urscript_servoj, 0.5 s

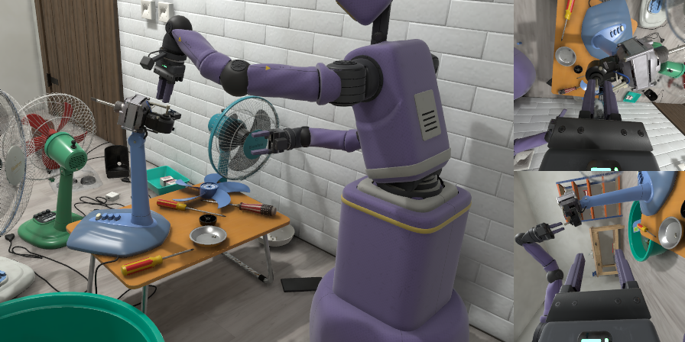R joints 41 -3 -12 64 95 -61 -8, 483 73 520, 30 95 0, 0 0 -100, 46. L joints 108 50 -55 59 59 -104 100, 526 374 707, 19 17 -97, 96 15 22, 12. Torso joints 16. Camera -560 1122 1053, 65 -66 -39, -70 -71 3
servoj([0.7195, -0.0591, -0.2066, 1.1112, 1.6542, -1.0581, -0.1405]) # right
rq_move(84) # right
servoj([1.8896, 0.8714, -0.9644, 1.0305, 1.0342, -1.8235, 1.7448]) # left
rq_move(209) # left
set_torso([0.016])

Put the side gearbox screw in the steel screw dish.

servoj([0.7199, -0.0591, -0.2063, 1.1102, 1.6551, -1.0595, -0.1413]) # right
servoj([1.8566, 0.8671, -0.9657, 1.0117, 1.0220, -1.7734, 1.7360]) # left
